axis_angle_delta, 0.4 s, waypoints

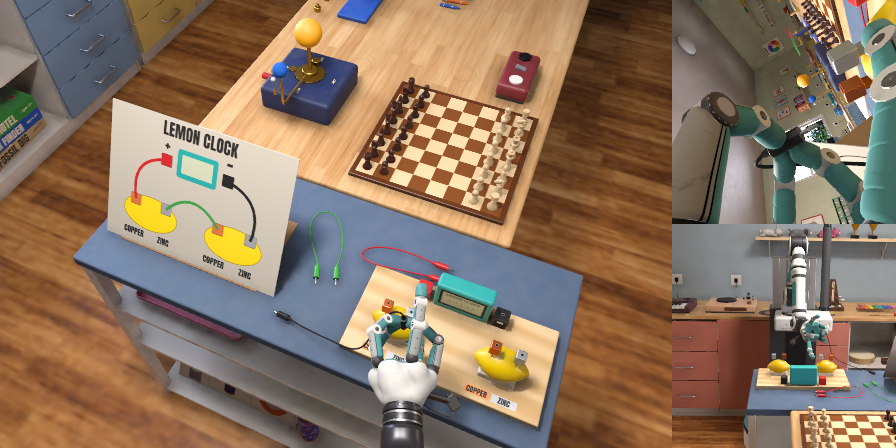R 687 104 173, 94 35 1, -35 93 -10, 9, tips 0 -12 131, 89 -28 145, 7 11 132, -7 10 132, -89 -29 145. Base. Camera 237 17 1008, 55 26 -79, 42 -91 0

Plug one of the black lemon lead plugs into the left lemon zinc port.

position: 4.3 0.0 -2.0; rotation: -0.55 0.21 0.81 0.1; gripper: 0.0; thumb: 0.0 1.3 -1.0; index: 0.0 -0.1 0.0; middle: -0.8 -1.1 -1.0; ring: 0.8 -1.1 -1.0; little: 0.0 0.0 0.0
base: 0.0 0.0 0.0
